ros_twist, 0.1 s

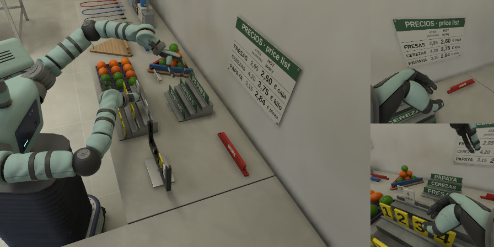R 468 242 120, -24 62 -75, 93 36 0, 16, tips 13 25 104, 18 53 106, 4 54 105. L 679 234 275, 23 -60 -77, -93 -36 0, 24, tips 13 -21 104, 18 -58 106, 3 -57 105. Base. Camera 673 -721 922, 4 71 -70, 100 -1 5

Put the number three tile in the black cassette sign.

right_twist: {linear: {x: -0.023, y: 0.059, z: -0.059}, angular: {x: -0.03, y: 0.05, z: 0.00}}
right_gripper: {position: 0.009}
right_thumb: {thumb_x: 0.000, thumb_y: 0.016, thumb_z: 0.000}
right_index: {index_x: 0.000, index_y: -0.021, index_z: 0.000}
right_middle: {middle_x: 0.000, middle_y: -0.019, middle_z: 0.000}
left_twist: {linear: {x: 0.000, y: 0.000, z: 0.000}, angular: {x: 0.00, y: 0.00, z: 0.00}}
left_gripper: {position: 0.024}
left_thumb: {thumb_x: 0.000, thumb_y: 0.000, thumb_z: 0.000}
left_index: {index_x: 0.000, index_y: 0.000, index_z: 0.000}
left_middle: {middle_x: 0.000, middle_y: 0.000, middle_z: 0.000}
cmd_vel: {linear: {x: 0.000, y: 0.000}, angular: {z: 0.00}}
